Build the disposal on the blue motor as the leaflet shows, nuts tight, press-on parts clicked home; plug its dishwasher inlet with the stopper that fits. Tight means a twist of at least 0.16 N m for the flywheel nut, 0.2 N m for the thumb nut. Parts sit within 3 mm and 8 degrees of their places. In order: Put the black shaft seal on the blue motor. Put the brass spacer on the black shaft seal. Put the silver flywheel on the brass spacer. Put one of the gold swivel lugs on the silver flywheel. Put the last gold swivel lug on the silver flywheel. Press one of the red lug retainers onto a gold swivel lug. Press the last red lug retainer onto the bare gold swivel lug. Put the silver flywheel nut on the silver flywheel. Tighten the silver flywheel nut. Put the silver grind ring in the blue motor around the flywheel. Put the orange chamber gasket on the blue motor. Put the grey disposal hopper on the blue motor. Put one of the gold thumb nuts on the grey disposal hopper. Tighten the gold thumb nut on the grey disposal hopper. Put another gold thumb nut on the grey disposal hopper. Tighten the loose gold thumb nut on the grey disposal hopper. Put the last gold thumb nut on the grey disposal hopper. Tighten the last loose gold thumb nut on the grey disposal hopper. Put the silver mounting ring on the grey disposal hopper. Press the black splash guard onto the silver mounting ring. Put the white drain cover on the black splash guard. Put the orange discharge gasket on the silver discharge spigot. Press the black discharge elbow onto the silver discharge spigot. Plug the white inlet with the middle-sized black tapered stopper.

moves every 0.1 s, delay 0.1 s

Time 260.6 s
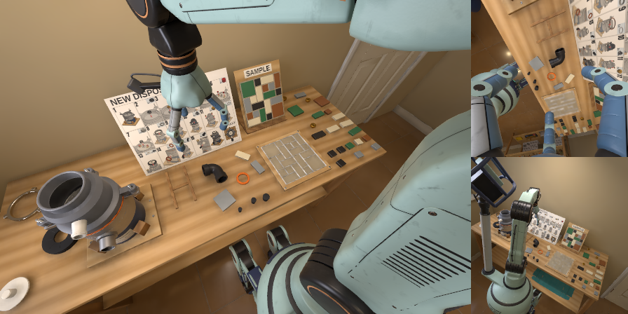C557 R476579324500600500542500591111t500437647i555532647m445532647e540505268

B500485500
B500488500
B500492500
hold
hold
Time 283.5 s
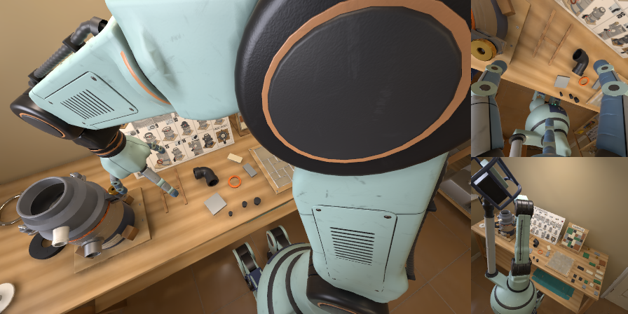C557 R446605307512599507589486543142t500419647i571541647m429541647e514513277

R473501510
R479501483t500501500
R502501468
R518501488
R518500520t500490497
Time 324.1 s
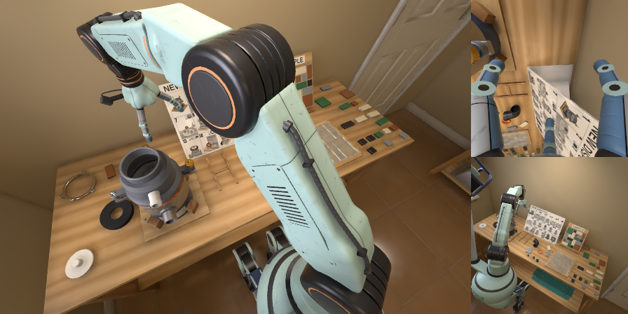C557 R432605359501599513509487599142t500417646i571541647m429541646e499532298

R530499486
R523501513t500494498
R497500530t500489497
R477502511t500497499
R477502482
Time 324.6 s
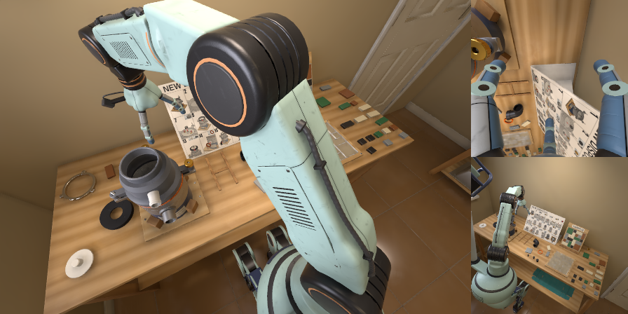C557 R434605359501599514509486599142t500418646i571541647m429541646e500530298

R505499474
R530499486
R524501513
R497500529t500490497
R477502511t500497499
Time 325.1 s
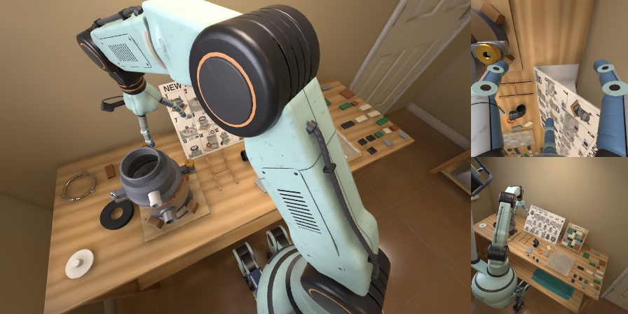C557 R436605356501599514509486599142t500420647i571541647m429541646e502527295

R477502482t500500501
R505499473t500501500
R530498486
R523501513t500495498
R497500530t500490496
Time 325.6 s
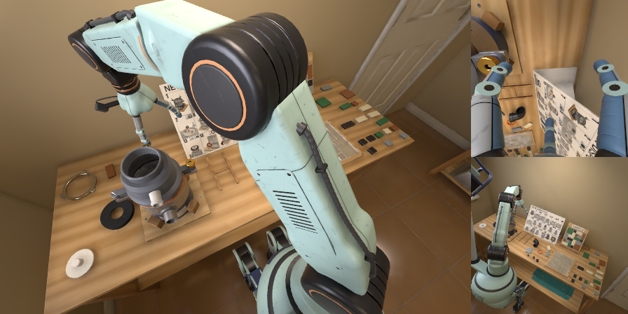C557 R435605353501599514510485598142t500426649i571541647m429541646e503527294

R477502512t500497499
R477502482
R505499473t500501501
R530499485
R519501509
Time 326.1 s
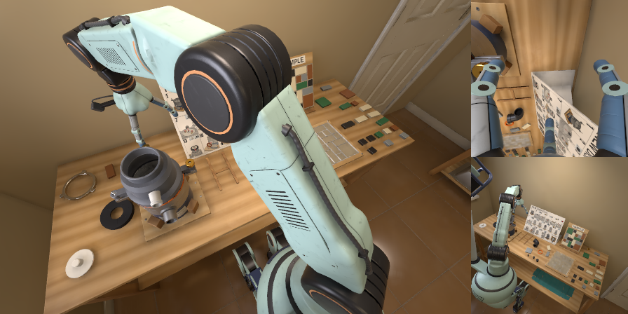C557 R431605354501599515510485598142t500423648i571541647m429541646e501529295

R492500526t500489496
R484502523t500496498
R493502510t500499499
Rt500501500
hold
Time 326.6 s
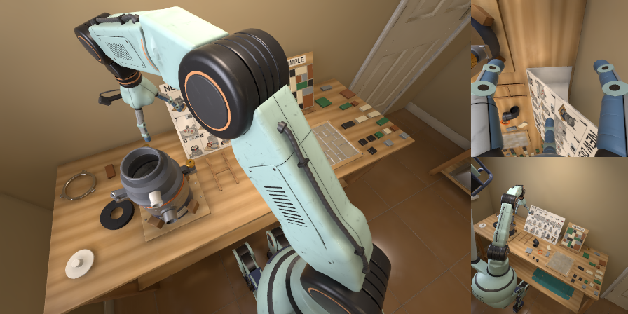C557 R432606361502599514509486599142t500417646i571541647m429541646e499533298

R498500499
R491500488
R489500476
R510499477
R531499489
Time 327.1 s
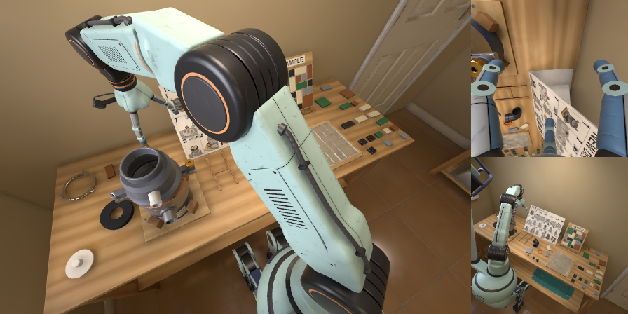C557 R429606356501599514509486599142t500418646i571541647m429541646e498532296

R524501513t500495499
R497500529499498500500t500490497
R477502512t500497499
R477502482
R505499473t500501500
